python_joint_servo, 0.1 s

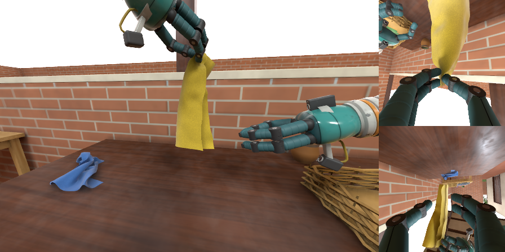R joints 102 64 -117 105 45 30 -51, 478 -37 198, 17 94 -30, -98 17 -1, 36, tips 0 -27 146, 12 26 147, -12 26 147. L joints 123 80 -100 130 52 -34 -17, 506 89 372, 72 -51 -47, 57 82 0, 0, tips 0 8 144, 12 -9 146, -12 -8 146. Torso joints 479. Base. Head 14 14. Camera 198 24 284, 94 24 -25, 25 -97 0
right.servo_j([1.777, 1.116, -2.047, 1.826, 0.782, 0.528, -0.897])
right.gripper.move(0.036)
right.move_thumb(0.000, -0.027, 0.146)
right.move_index(0.012, 0.026, 0.147)
right.move_middle(-0.012, 0.026, 0.147)
left.servo_j([2.147, 1.389, -1.748, 2.262, 0.904, -0.595, -0.299])
left.gripper.move(0.000)
left.move_thumb(0.000, 0.008, 0.144)
left.move_index(0.012, -0.009, 0.146)
left.move_middle(-0.012, -0.008, 0.146)
torso.move(0.479)
base.move(0.000, 0.000, 0.000)
head.move(0.249, 0.251)

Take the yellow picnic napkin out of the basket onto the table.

right.servo_j([1.777, 1.117, -2.046, 1.828, 0.782, 0.527, -0.898])
right.move_index(0.012, 0.025, 0.147)
left.servo_j([2.148, 1.389, -1.748, 2.264, 0.903, -0.596, -0.298])
left.move_thumb(0.000, -0.001, 0.140)
left.move_index(0.012, 0.000, 0.142)
left.move_middle(-0.012, 0.000, 0.143)
base.move(0.001, 0.018, -0.001)
head.move(0.248, 0.252)
